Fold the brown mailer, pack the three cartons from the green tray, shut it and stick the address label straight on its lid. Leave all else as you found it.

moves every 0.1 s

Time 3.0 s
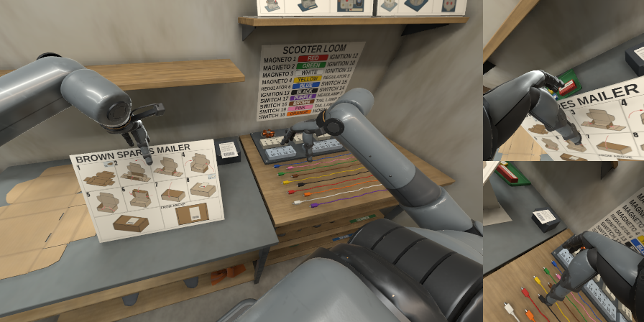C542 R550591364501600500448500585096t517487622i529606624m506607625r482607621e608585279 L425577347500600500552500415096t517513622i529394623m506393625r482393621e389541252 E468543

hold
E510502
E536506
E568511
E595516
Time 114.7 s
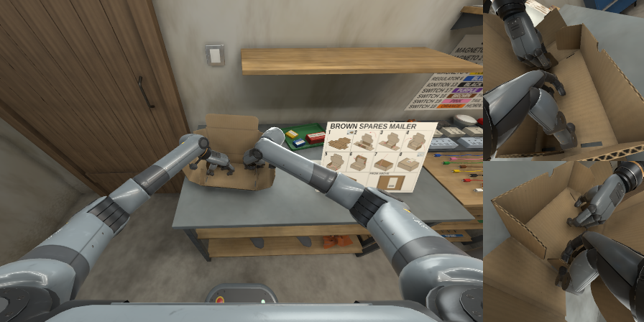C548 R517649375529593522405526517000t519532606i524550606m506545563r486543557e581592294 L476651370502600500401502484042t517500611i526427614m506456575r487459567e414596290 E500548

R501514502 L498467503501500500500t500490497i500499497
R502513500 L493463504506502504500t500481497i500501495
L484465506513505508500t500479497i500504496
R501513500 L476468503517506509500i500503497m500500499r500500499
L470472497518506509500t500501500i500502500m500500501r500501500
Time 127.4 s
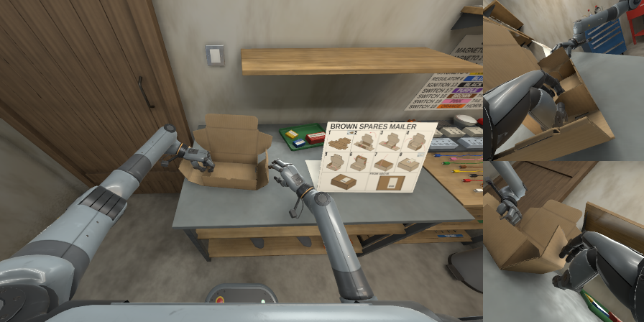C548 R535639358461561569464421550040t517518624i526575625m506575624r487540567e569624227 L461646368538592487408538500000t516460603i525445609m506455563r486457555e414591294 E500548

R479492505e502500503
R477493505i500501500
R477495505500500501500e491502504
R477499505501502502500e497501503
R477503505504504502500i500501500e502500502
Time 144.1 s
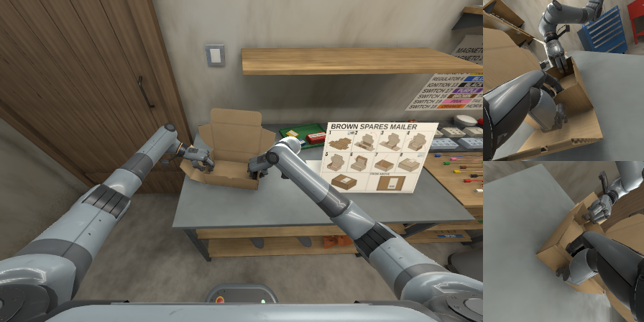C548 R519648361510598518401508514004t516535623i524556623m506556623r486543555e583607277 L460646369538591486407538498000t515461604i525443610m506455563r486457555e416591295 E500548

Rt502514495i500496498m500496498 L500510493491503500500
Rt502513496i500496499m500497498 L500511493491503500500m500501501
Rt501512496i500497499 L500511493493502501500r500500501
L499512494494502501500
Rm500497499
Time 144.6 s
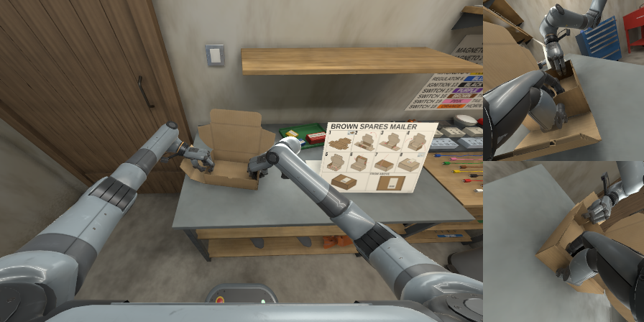C548 R519648360510598518401508514005t516535623i524557624m506556623r486543555e583607277 L461646368537590477407538498000t515461604i525443610m506454563r486457555e420588299 E500548

Lm500502501
Rt501511497
hold
R502507501t502513496i500496499
R502512501t502515495m500496498
R502517500t502516495i500494499m500495498
R503520500i500495498
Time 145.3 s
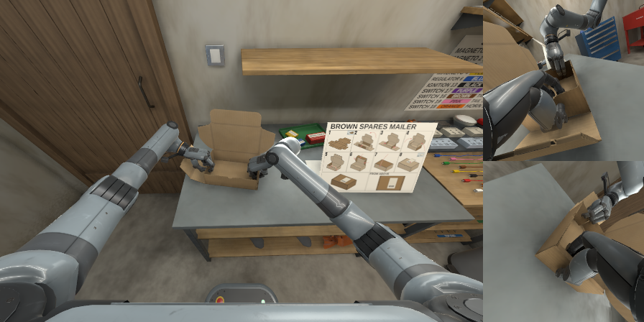C548 R519648361510598519401507514004t516534624i524555624m506555623r486543554e583607277 L460646368537590477407538498000t515461604i525443610m506455563r486456556e420587300 E500548

R503523500 Lr500501500
R503523500
hold
hold
L499508497t500499500i500501500
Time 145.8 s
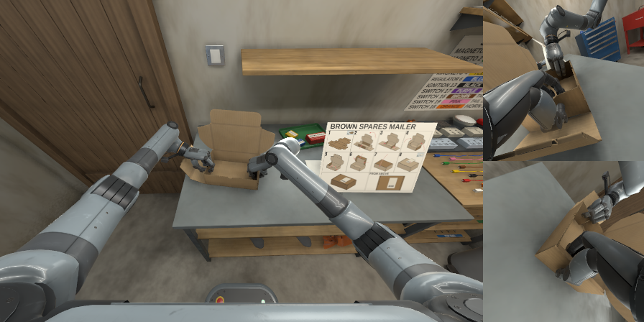C547 R518648362510598519401508514004t516534624i524555623m506555623r486543554e583607278 L461646368537590476407538498000t515461604i525443610m506455563r486457555e421587300 E500548

L499502498t500501500i500499500
R504522500 L499497500
L500495504500500500500
L504497512506500500500r500499500
L507502519510500500500t500501501i500498499m500500503r500501502
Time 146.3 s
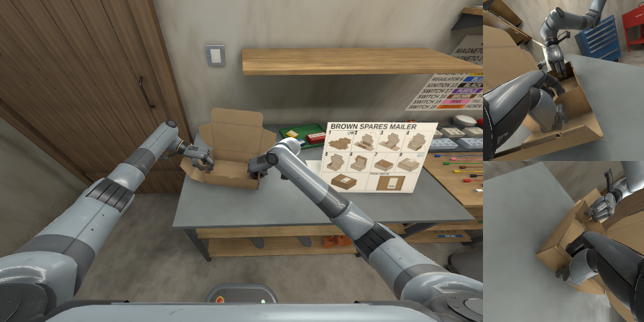C548 R519648362510598519401508514004t516533624i524555623m506554623r486542553e583607278 L461643369536591480407537500000t515462604i525442610m506456564r486457556e418588299 E500548

L507504520508500499500t501502501r500501503
L504504516504499500500
L502503511i500499500r500500502
Lr500500502
L500504504500500500500
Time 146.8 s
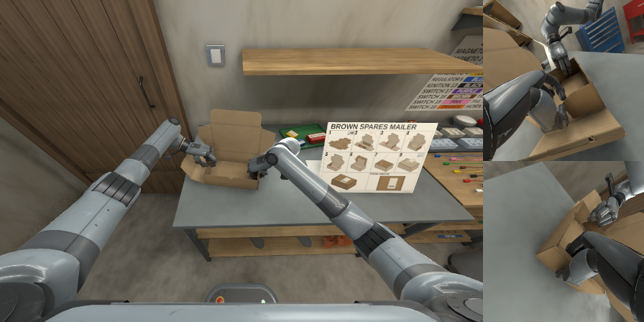C548 R519648362511598519401508514005t516533624i524554623m506554623r486542553e583607278 L463643374537592487407537501000t516464605i525440609m506456567r487458559e422586301 E500548

L501504503
Lr500501501
hold
hold
R504519500496501504500t503522493i500495499m500495498r500500503 L500499503500500502500t500503501i500497500m500500503r500501503e491499497
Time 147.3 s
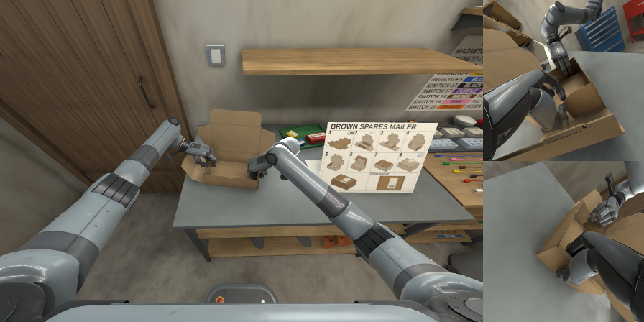C548 R519648362511598519401508514004t516533624i524554623m506554623r486542554e583607278 L463643374537592488407537502000t516464605i525440609m506456567r487459560e422586301 E500548

R504517500496501506500t504532486i499489496m500490495r500500504 L500493502502500505500t501504502m500500505
R505514500497501507500t505537482i499487494m500488493r500500503 L502486501505500510500t501507502i500495500m500500506r500501504
R504512500497501506500i499487494 L504478501508500514500t501504501i500499500r500501505
R503512501497501504500t506537482m500488493 L503469501510500516500t500507502i500495500m500500503r500500504
L500463501510500516500t500503500i500498499
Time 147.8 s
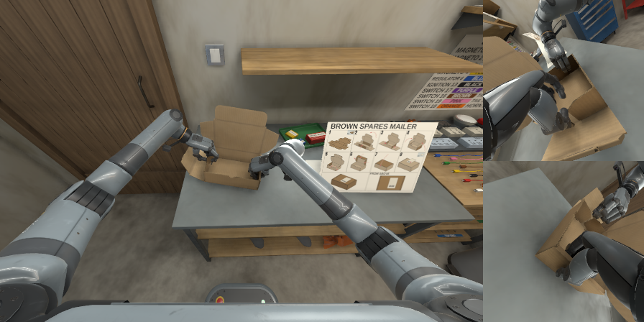C548 R519648361504598519401501514003t516534623i524554623m506554623r486542554e584608275 L462631373514599501401514505011t517473608i526434609m506456574r487460566e409586294 E500548

R501512501 L495462503509501515500t500507500i500494499
L492466503508501513500i500495500
L494481503505500507500
L498495503501500502500
hold
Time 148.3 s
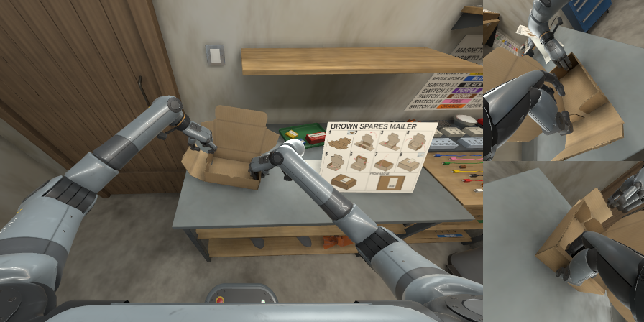C548 R519648361503598519401501514003t516534623i524554623m506554623r486542554e584608275 L459619374499599511400498506019t517478608i526429609m506456574r487460567e402580293 E500548

hold
hold
hold
R500513501497500497500t505533485i499489495m500490494
R499514501496500494500t504530487i499490496m500491495
R500514501t504527489i499491496m500492496
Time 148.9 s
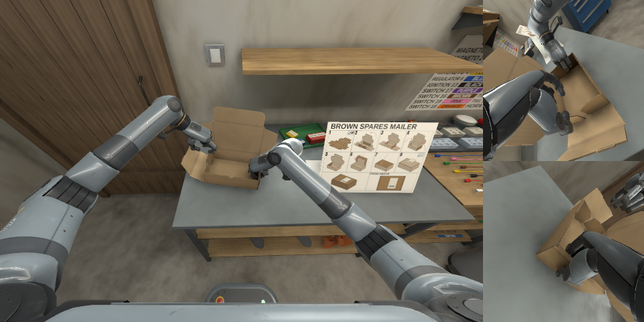C548 R519648361508598519401506514003t516534623i524554623m506554622r486542554e583607277 L460619374499599511400499506019t517478608i526429609m506456574r487460567e403580294 E500548

R501514501497501499500t504526490i499492497m500493497
Rt504525490i499493497
R502514500t503524491m500494497
hold
Lt500502504i500496506m500500505
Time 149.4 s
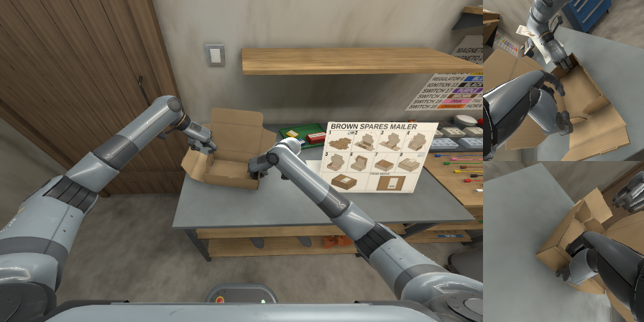C548 R519648361510598519401507514004t516534624i524554623m506554623r486542554e583607277 L460619374499599511400499506019t517478608i526429609m506456574r487460567e403580293 E500548

Lt500511512i501486514m500497521
Lt500524515i502474514m500477541
Lt500528509i502472506m500445542
Lt500522501m500447525
Lt501512499m500462507
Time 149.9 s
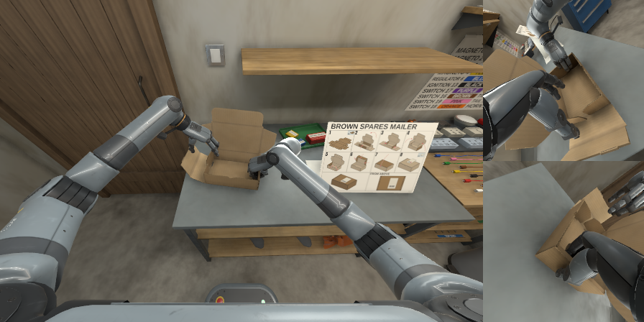C548 R519648361510598519401507514004t516534624i524554623m506554623r486542554e583607277 L460619374499599511400499506088t516508623i529396624m506410625r487460567e403580294 E500548

Lm500483500
Lt500502500i500499500
Li500501500m500499499
L494499502501497496500t500494502i499511502m500507500
Rt503523491i499494497 L486495501503493489500t500489502i498516501m500512500
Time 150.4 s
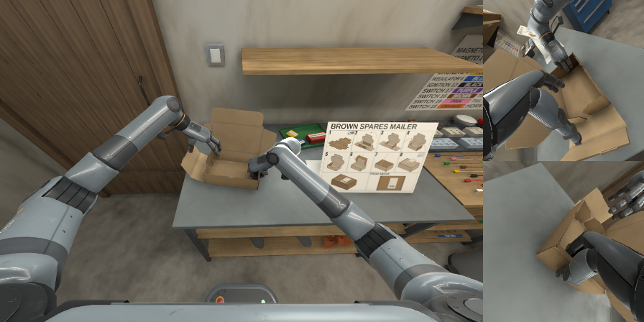C548 R519648361509598519401507514004t516534624i524554623m506554623r486542554e583607277 L459618374501599511400501505096t517512622i529398624m506396625r487460567e401580292 E500548

L478495500503490485500t500486501i499514500m500512500
Rt503522492m500494497 L473496500503489484500t500488500i499511500m500512500
L471498500504489484500t500490500i499511500m500512500e480508471
L471500500504489484500t500489500i499512500m500512500
L470503500503489484500t500488500i500505500m500512500
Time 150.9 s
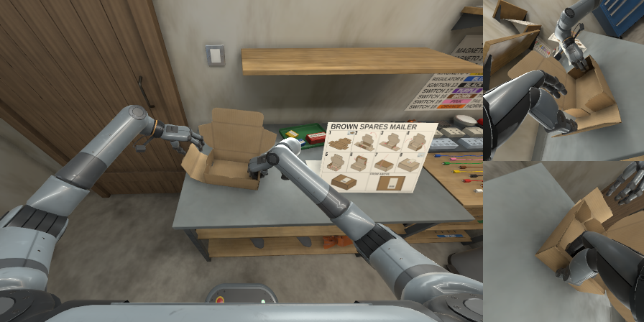C548 R519648361510598519401507514004t516534624i524555623m506554623r486542554e583607277 L446615373527594522405530487058t517492624i527420625m506416625r487460567e391585277 E500548

L468507500503488484500t500490500i500504500m500505500
L469511501504488484500t500497500m500504500
L471516501504488485500t500497500m500502500
L474520502503487485500i500502500m500503500
L478523501503487485500t500492499i500505500m500505499r500500498
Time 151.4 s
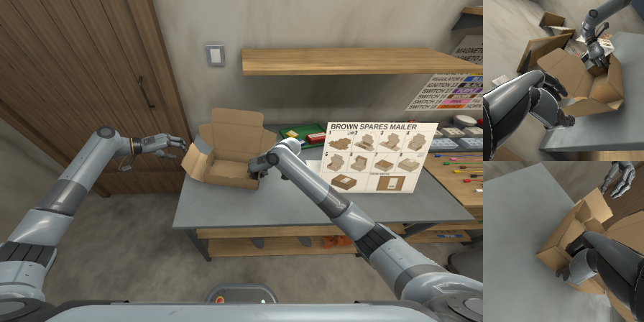C548 R519648361510598519401507514004t516534624i524555623m506554623r486542554e583607277 L430620372546581536423557470042t517483624i526424625m506424625r487460567e389595263 E500548

L481525501504487486500t500498500i500501500m500501500r500499500
L483527501504487487500t500501500i500499500m500499500r500500501
L487527500504488488500r500500501
L490525499504489489500e514518487
L495523499503492492500
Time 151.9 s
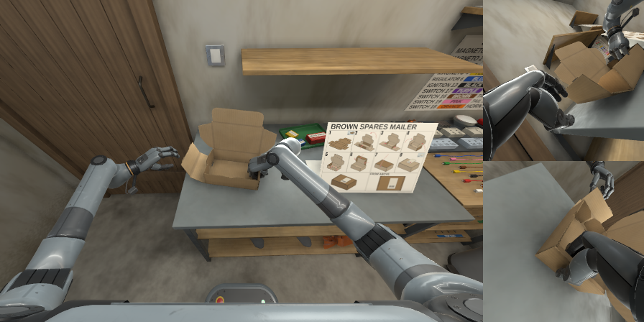C548 R519648361510598519401507514004t516534624i524555623m506554623r486542554e583607277 L422632372554565554448576461040t517482624i526425625m506425625r487460567e396606254 E500548

L500521500501495495500
L504519501500498498500
L505517501
L505514501
R502514500 L505514501
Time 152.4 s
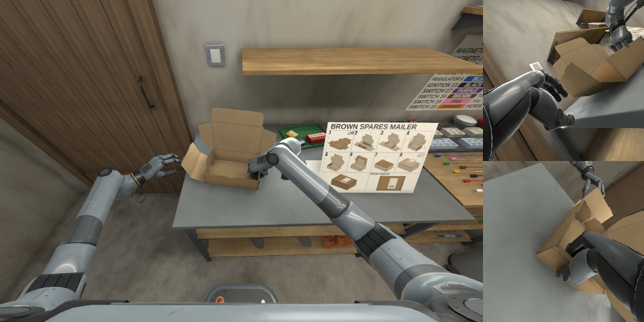C548 R519648361510598519401507514004t516534624i524555623m506554623r486542554e583607277 L423641371554561557453579460041t517482624i526425625m506425625r487460567e401610254 E500548

L510510501
L516505501
L521502500
L522500499
L520496499e499501492
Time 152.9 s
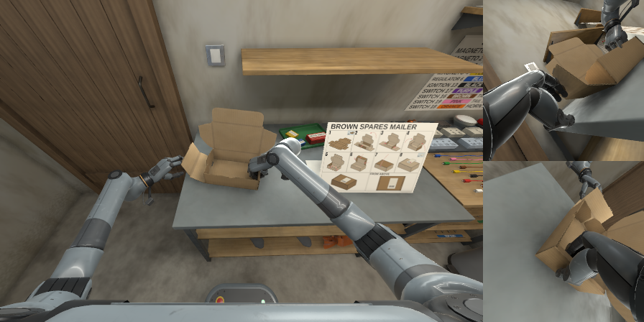C548 R519648361510598519401507514004t516534624i524555623m506554623r486542553e583607277 L431643370554562557453579460041t517482624i526425625m506425625r487460567e404613251 E500548

L517491500e496499492
L516487501e496499493
L517488501e497499493
L517489500e497499494
L518490500i500499500e498499495
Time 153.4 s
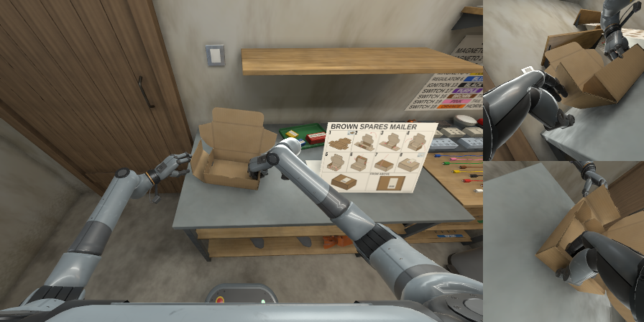C548 R519648361510598519401507514004t516534624i524555623m506554623r486542553e583607277 L441637369554562557453578460040t517482624i526425625m506425625r487460567e402612248 E500548

L520492500e499500496
L521495500500500499500e500500497
L521497500
L521498500500499499500
L521500500502498498500i500499500
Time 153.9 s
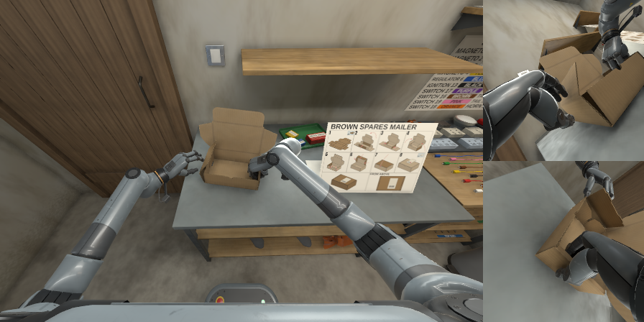C548 R519649361510598519401507514004t516534624i524555623m506554623r486542553e583607277 L451633368555561558454579460041t517482624i526425625m506425625r487460567e402612246 E500548

L521503499504496497500
L519505500503498498500
L515505501501503501500
L511504504499510505500
L508505504496516510500
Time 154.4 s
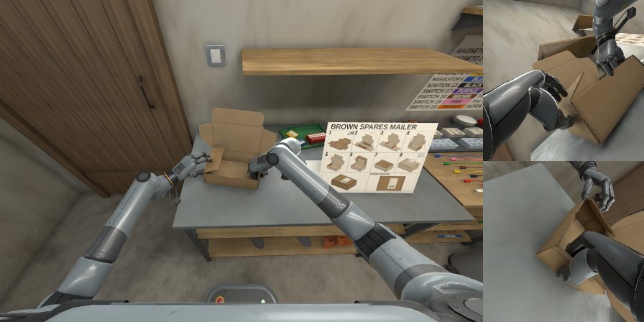C548 R519649361510598519401507514004t516534624i524555623m506554623r486542554e583607277 L460634367556559558453581464043t515484624i526424625m506425625r487460567e406615247 E500548

L507505505494518514500t502497500
R503514500 L507506505493516516500m500501500
L508507504493513518500t502493500i500503500m500503500r500500499e481475529
L508509503494510521500t502491499m500503499r500500497
L506509503495508519500
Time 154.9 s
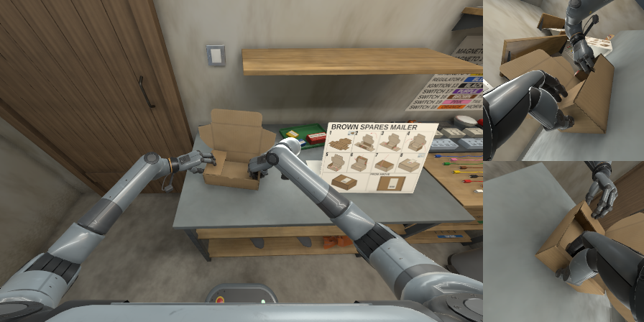C548 R519648361511598519401508514004t516533624i524554623m506554623r486543554e584607277 L462637367546580537423557473041t515483624i526425625m506426624r487460565e396602262 E500548

L504507503496506513500r500500497
L502506503496505510500t501494500
L501506502495506510500t501495500
L500506503495508511500t501495500i500502500m500504500
L499506503495510511500i500503500
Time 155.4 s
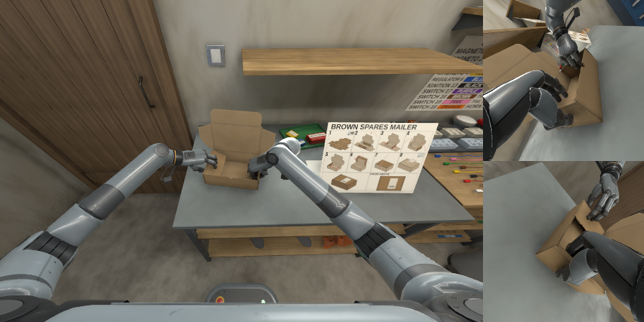C548 R519648361511598519401508514004t516533624i524554623m506554623r486543554e583607277 L462639367532591527410538480036t516479623i526427625m506427624r487460563e395596270 E500548

R503514500 L499505503495512512500t501495499
L499505503496514513500
L498505504498516514500
L498505505499517514500
L498505504499513511500
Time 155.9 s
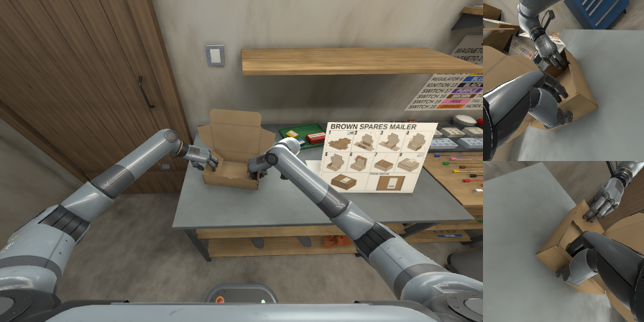C548 R519648361511598519401508514004t516533624i524554623m506554623r486543554e583607277 L461640368515597517401515504030t517474622i526428625m506428624r487460563e399590283 E500548

L499504503499506505500m500502500
hold
hold
hold
R500502502500500500500 L501502502
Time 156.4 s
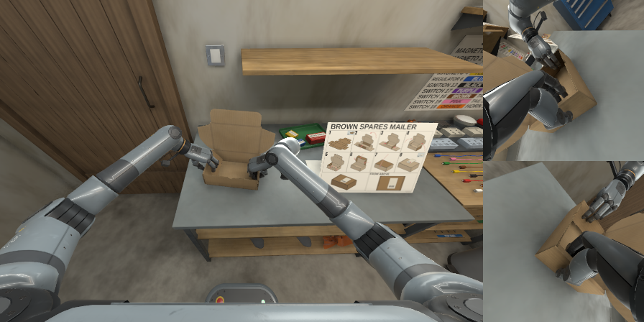C548 R519648361511598519401508514004t516534624i524555623m506554623r486543554e583607277 L460640368512598516401511509029t517474622i526428625m506429624r487460563e400589285 E500548

L500502502500500500500
R500502502 Lt500498500i500504499m500504499
hold
L499501501t500498500
Lm500503500
R501504500498501501500t502520493
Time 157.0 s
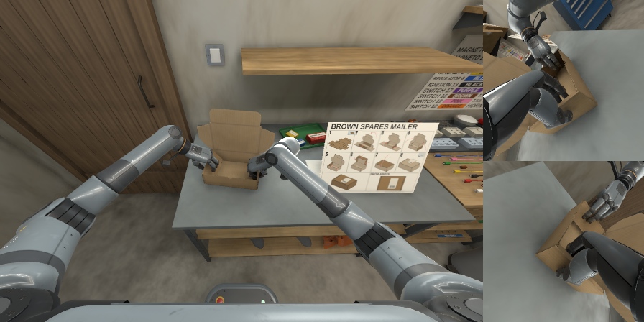C548 R518648361511597520401509513004t516534624i524555623m506555623r486543555e583607277 L461641368513598516401511510026t517473622i526430624m506430624r487460563e400589284 E500548

R502510499497501503500 Lt500498500m500503500
R502514498496502503500t502519493i499493498 L499501500i500503500
R503515498496502502500m500495497 L499502501500500501500t500498500m500504499
Ri500495499m500495498r500500502
Ri500495498
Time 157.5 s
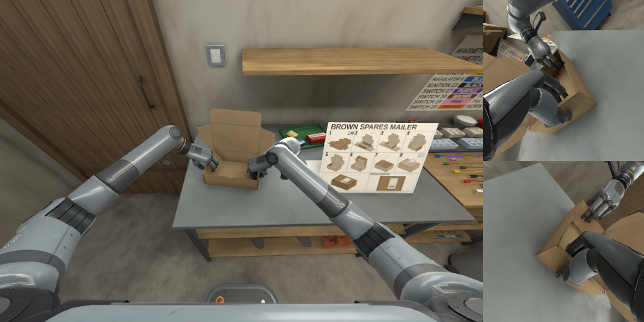C548 R518648361510598518401507514004t516533624i524554623m506554623r486543554e583607277 L461641368512598516401511510025t517472623i526430625m506431625r487460563e400589285 E500548

R504515498 L500502502
L499503502
L497506504
L495510506
L496512505
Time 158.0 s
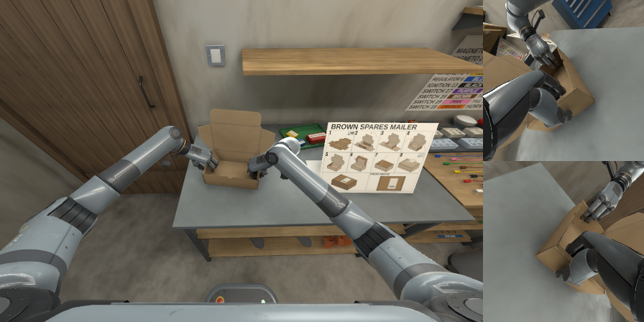C548 R519648361510598518401507514004t516533624i524554623m506554623r486543554e583607277 L460643369512598516401511510023t517471623i526431624m506432624r487460563e401589285 E500548

L498513504500500501500t500499500
L500511503500500502500t500496499i500504499m500504499r500499499
Lt500496499m500505499r500499498
L498506502t501496499i500505499
R500502502500500500500 L500502502500500500500t501496499m500505499r500500498
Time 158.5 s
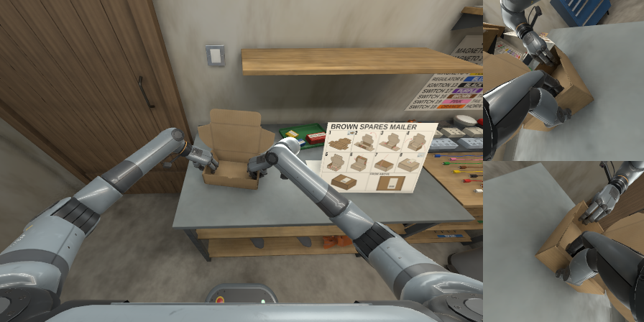C548 R518648361510598518401508514004t516533624i524555623m506554623r486543555e583607277 L460645369511598517401509511019t517468622i525433624m506433623r487459561e402590286 E500548

Lt501495499i500505499
R500502502 Lt501493498i500505499m500506499r500499498
Lt501491497i500505499
Lt501489497m500506499r500499498
R501503501 Li500506499
R502508499497501502500t502518494m500495497 L498505501499499501500
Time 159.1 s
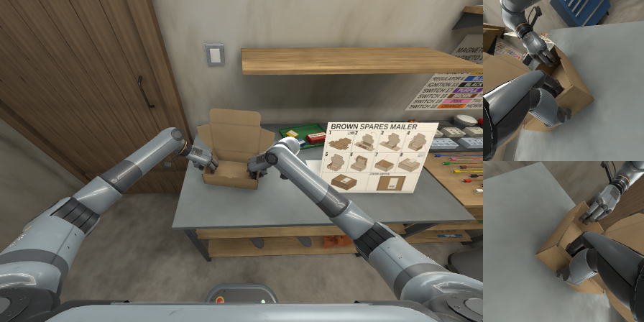C548 R518648361510598519401508514004t516534624i524555624m506555623r486543555e583607277 L460644369511598517401509511018t517468622i525434624m506434624r486457558e401590285 E500548

R503514497496501502500i500495498 L496507500499499503500r500500499
R504515497496501501500t502517494 L496508500
R504516497496501501500t503518494m500496498
hold
hold
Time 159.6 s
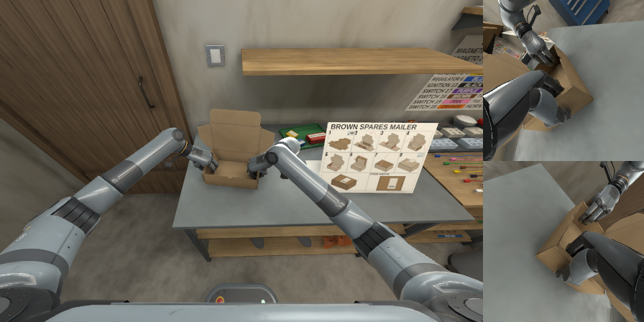C548 R518648361509598518401507514005t516533624i524555623m506554623r486543555e583607278 L460645369510598517401508511018t517468622i525433624m506434624r486457557e402590286 E500548

L496508501499499503500t502487496i499508498m500509497
L496509501500499505500t502482494i499511497m500512496r500500501
L496509501500500507500t502481493
L495510501500500508500t503481493i499512497
L495511501499499507500t503480493m500513496
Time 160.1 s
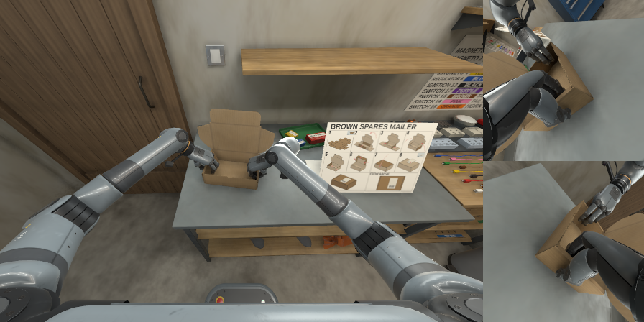C548 R518648362509598518401507514005t516533624i524555623m506554623r486543555e582607278 L460645369502598518401501511017t517467622i525434624m506434623r486457558e401589287 E500548

L494512501499499505500t503479492i499513497
L493512501499500504500t503477491
Lt503476490i499513496m500514495
hold
Lt503475489i499514495m500515495
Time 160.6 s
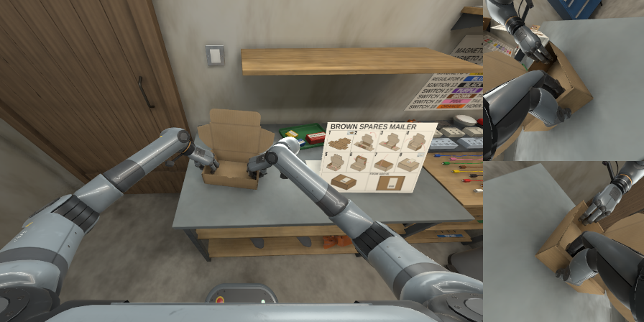C548 R518648362509598518401507514005t516533624i524555623m506554623r486543555e582607278 L460645370501598519401499511016t517467622i525434624m506434623r486457557e401589287 E500548

L494512501t503474489i499515496
Lt504473488
Lt504472487i499515495m500516494r500500499
L494510501
L495507501
L495505501
L495504501
hold
L496504501
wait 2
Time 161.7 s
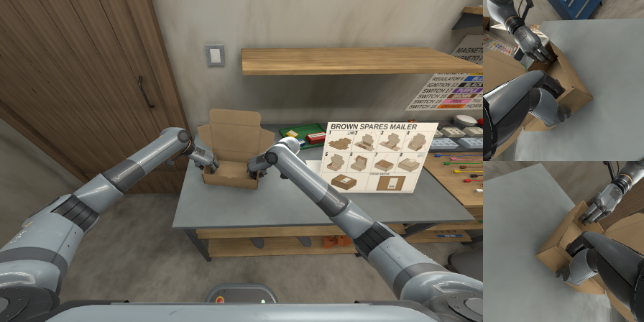C548 R518648361510598518401507513005t516533624i524555623m506554623r486543555e583607277 L460644369500598518401498511016t517467622i525434624m506434623r486457557e401588287 E500548

L495503501499499497500
L495503501498499493500
L496503502498499491500t504472487i499517495m500517494
L497502502499500492500
L498502501499500496500
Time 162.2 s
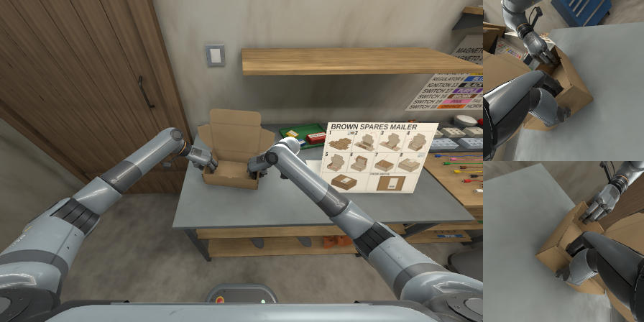C548 R518648361510598518401507514005t516533624i524555623m506554623r486543555e583607277 L460644369513598516401511510015t516466622i525434624m506434624r486457557e402590285 E500548

R504515498
hold
L498502502500499500500
hold
hold
